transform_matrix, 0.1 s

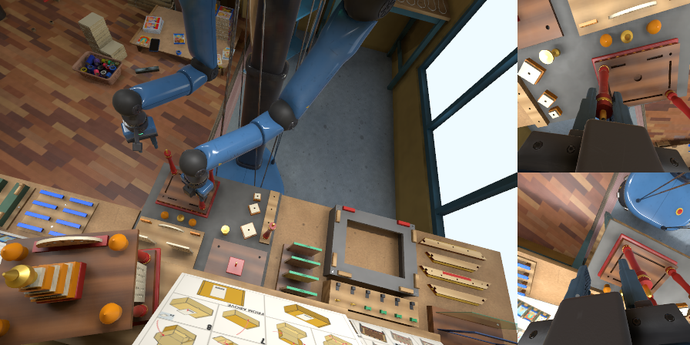R 341 -330 999, 0 -1 -100, -58 81 -1, 43. L 456 -103 970, 0 0 -100, -43 -90 0, 23. Base. Camera 764 65 1822, -47 1 -89, -22 97 13
right matrix: -0.813 -0.582 -0.001 0.341 -0.582 0.813 -0.008 -0.330 0.006 -0.006 -1.000 0.999; gripper: 0.043
left matrix: 0.901 -0.433 -0.001 0.456 -0.433 -0.901 0.000 -0.103 -0.001 0.000 -1.000 0.970; gripper: 0.023
base: 0.000 0.000 0.000

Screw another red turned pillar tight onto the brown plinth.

right matrix: -0.813 -0.582 -0.001 0.341 -0.582 0.813 -0.009 -0.330 0.006 -0.007 -1.000 0.999
left matrix: 0.620 -0.784 -0.001 0.456 -0.784 -0.620 0.001 -0.102 -0.001 0.000 -1.000 0.970; gripper: 0.000
base: 0.000 0.000 0.001
